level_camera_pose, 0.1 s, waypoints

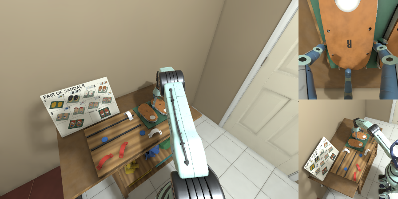R 68 681 780, -7 99 12, -100 -7 -5, 107, tips 0 -71 146, 66 39 148, -31 18 147. Base. Camera 737, 0 65 76, 100 0 0
R517670445493599512400493495107t500500500i500500500m500500500 B500500500

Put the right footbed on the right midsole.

R517668445493599512400493495105m503497500
